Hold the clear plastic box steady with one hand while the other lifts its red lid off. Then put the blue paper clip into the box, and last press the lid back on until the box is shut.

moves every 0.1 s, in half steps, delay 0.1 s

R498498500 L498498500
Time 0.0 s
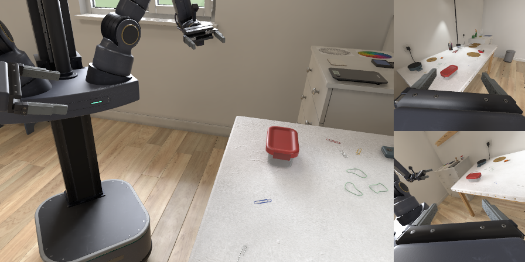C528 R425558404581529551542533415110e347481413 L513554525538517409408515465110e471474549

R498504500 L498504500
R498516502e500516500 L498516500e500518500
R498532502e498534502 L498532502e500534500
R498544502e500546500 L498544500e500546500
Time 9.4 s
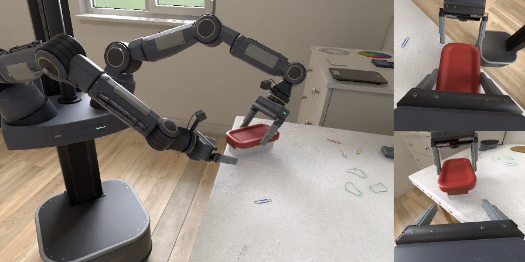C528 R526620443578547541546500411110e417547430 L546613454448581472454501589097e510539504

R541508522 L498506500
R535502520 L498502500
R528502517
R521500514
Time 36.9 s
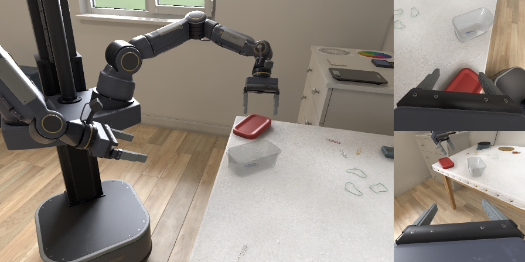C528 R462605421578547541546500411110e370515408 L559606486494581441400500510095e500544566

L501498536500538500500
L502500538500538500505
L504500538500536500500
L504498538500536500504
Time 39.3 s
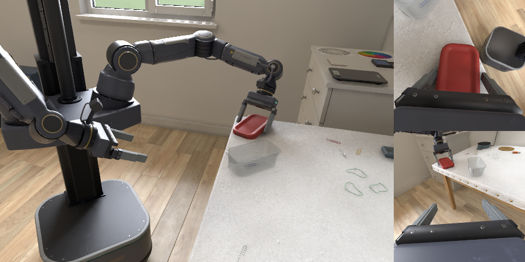C528 R462605421578547541546500411110e370515408 L555626497466584458423500563108e508561559

hold
L498496500500500500460
L498496500500500500460
L498498500500500500460
L498498500
L498498500500500500460
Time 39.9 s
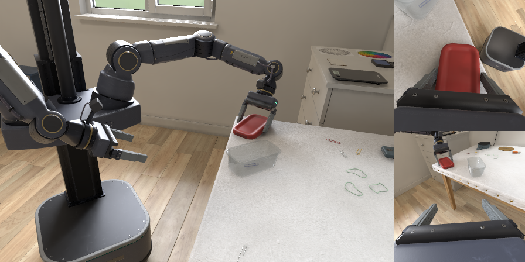C528 R462605421578547541546500411110e370515408 L555626497466584458423500563097e508561559

L498498500500500500490
L498498500500500500490
L498498500500500498490
hold
hold
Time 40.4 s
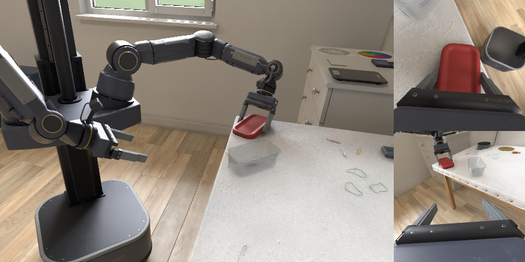C528 R462605421578547541546500411110e370515408 L555626497466584458423500563097e508561559

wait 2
L498486500
L498470500
L496444501
L496428501
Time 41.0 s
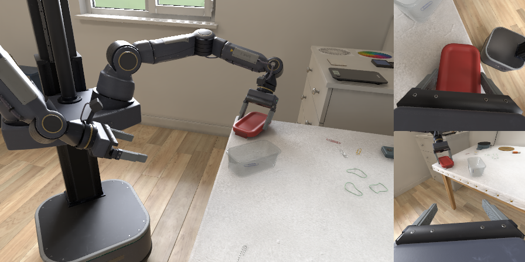C528 R462605421578547541546500411110e370515408 L555622497466584458423500563097e507560559

L496424491500502500500
L495430476500504500500
L488450451502508500500
L484468430504512499500
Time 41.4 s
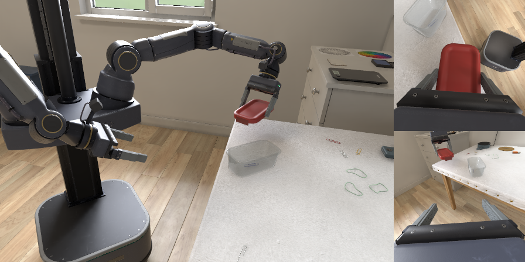C528 R462605421578547541546500411110e370515408 L554607493466584459424501565097e507552558

L478486413506516499500
L479494406506516499500
L476494401504518499500
L477494405504516497500
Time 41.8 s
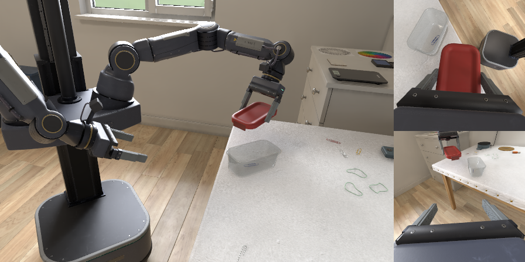C528 R462605421578547541546500411110e370515408 L551605474461586467432498573097e511551545

L477494405504516497500
L478494402505516497500
L479496404506516499500
L479494404505516497500
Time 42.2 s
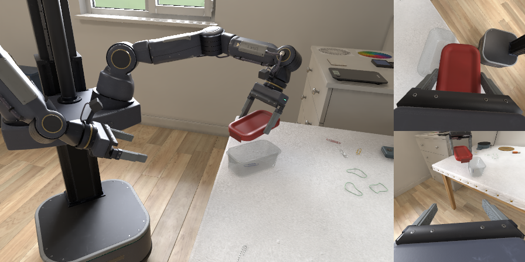C528 R462605421578547541546500411110e370515408 L546604454459588475441496581097e515552528

L479494408504516497500
L481494418504514497500
L484496442504510499500
L488498462502508500500
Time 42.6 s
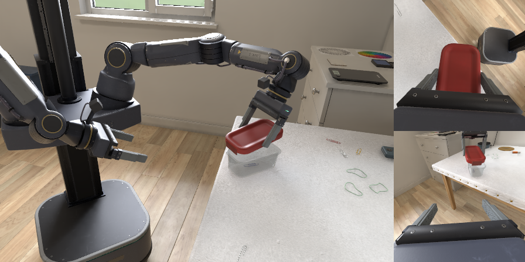C528 R462605421578547541546500411110e370515409 L543603435457589482450494586097e515554506

L494506483
L497516495
L498524502
L498528502
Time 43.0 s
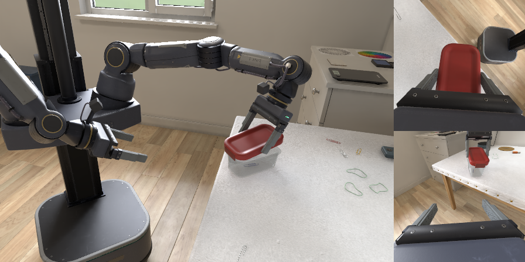C528 R462605421578547541546500411110e370515409 L542606432457589484452493588097e513556499

L501522504
L501512506
L504504507
L503500505499500504500
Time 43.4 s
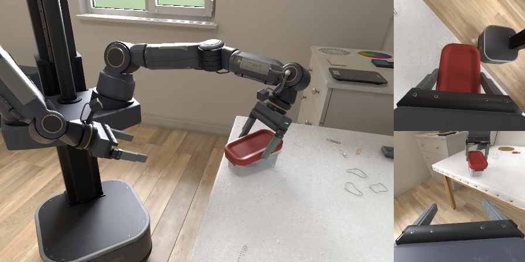C528 R462605421578547541546500411110e370515409 L543610433457589483452493588097e514558499

L501502504496500511500
L500506502495500517500
L501506504495500517500
L498506502495500515500
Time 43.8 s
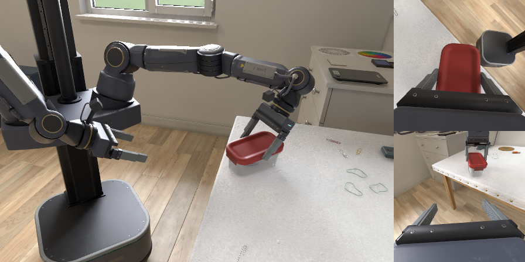C528 R462605421578547541546500411110e370515409 L544611433449584481453491588097e513562495

L495502505495500507500
L493502505496500501500
L495502507493500497500
L495504503489500496500
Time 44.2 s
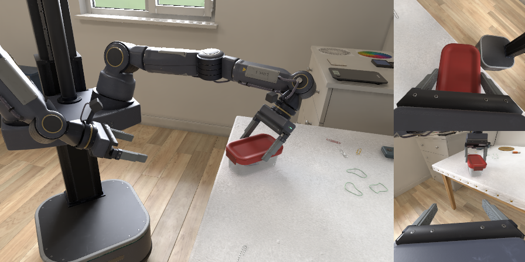C528 R462605421578547541546500411110e370515409 L544612434445581478453492588097e513565493

L496504503489500494500
L496502503491500496500
L496500501
hold
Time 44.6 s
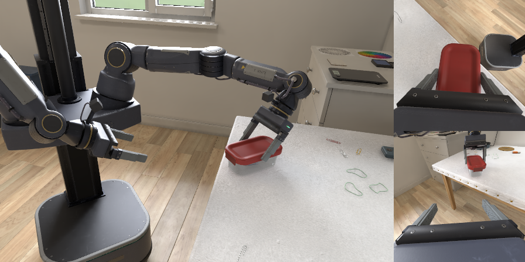C528 R462605421578547541546500411110e370515409 L543614434448581473453500589097e515565502

hold
hold
L498502500
L498506500
L496508501
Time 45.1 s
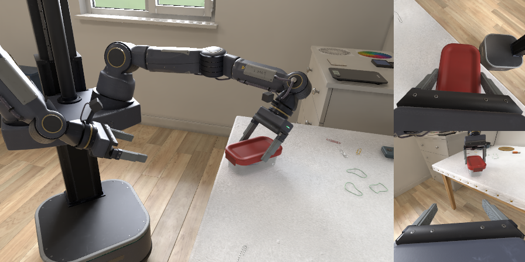C528 R462605421578547541546500411110e370515409 L543614434447581473454500589097e515565502

L496512501
hold
hold
L496510501
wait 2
L496504501
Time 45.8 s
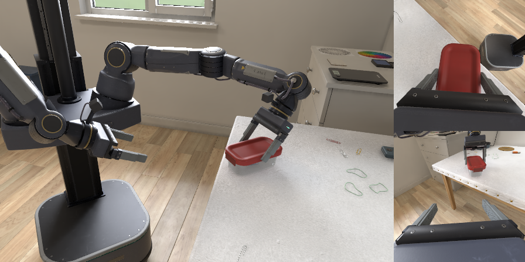C528 R462605421578547541546500411110e370515408 L543614434448581472454500589097e515565502

L498496502502498500500
L503486504500494500500
L509476504500488498500
L519476504500480498500
L528486507500470500500
